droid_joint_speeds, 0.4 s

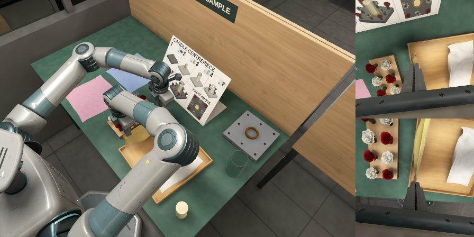R joints 119 6 -104 111 -65 71 -80, 441 69 155, -1 0 -100, -6 -100 0, 2. L joints 100 20 -89 87 -81 95 -116, 636 59 154, 0 0 -100, -6 -100 0, 2. Torso joints 592. Base. Camera 266 -463 1078, 36 40 -84, 75 -66 1

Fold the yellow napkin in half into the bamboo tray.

[-0.10, 0.12, -0.07, 0.18, -0.20, -0.17, 0.09, 1.00, -0.06, -0.11, -0.08, -0.03, -0.09, -0.02, 0.09, 1.00, 0.000, 0.000, 0.000, 0.000]
